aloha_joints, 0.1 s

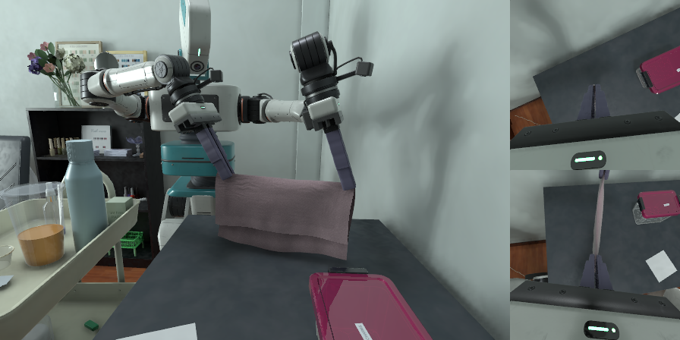R joints 101 -4 -89 60 -76 66 -10, 532 187 928, 13 48 -87, 96 -27 0, 4. L joints 87 38 -60 60 52 -112 -97, 597 438 928, 9 33 -94, 96 -28 -1, 4. Torso joints 239. Camera 1139 282 1072, -97 -5 -22, -5 100 1
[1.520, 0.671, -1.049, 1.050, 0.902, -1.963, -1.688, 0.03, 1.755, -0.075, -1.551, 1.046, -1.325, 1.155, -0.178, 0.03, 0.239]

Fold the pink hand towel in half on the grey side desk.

[1.509, 0.679, -1.046, 1.063, 0.903, -1.959, -1.682, 0.00, 1.749, -0.072, -1.556, 1.057, -1.331, 1.147, -0.171, 0.00, 0.239]
